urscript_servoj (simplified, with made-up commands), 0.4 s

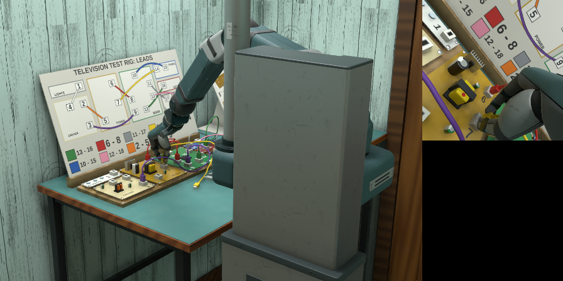R joints -74 68 67 5 -19, 253 699 57, 20 1 -98, 2 100 2, 2, tips 17 35 124, 16 59 125, 6 45 64. Torso joints 695. Base. Camera -1022 -555 698, 73 61 -31, 64 -77 0
servoj([-1.2958, 1.1944, 1.1684, 0.0898, -0.3232])
rq_move(250)
set_thumb([0.017, 0.035, 0.124])
set_index([0.016, 0.059, 0.125])
set_middle([0.006, 0.045, 0.064])
set_torso([0.695])
set_base([0.000, 0.000, 0.0000])

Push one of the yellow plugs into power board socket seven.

servoj([-1.2959, 1.1964, 1.1626, 0.1022, -0.2915])
rq_move(255)
set_thumb([0.016, 0.039, 0.123])
set_index([0.017, 0.053, 0.123])
set_middle([0.006, 0.044, 0.065])
set_base([0.000, 0.000, -0.0004])
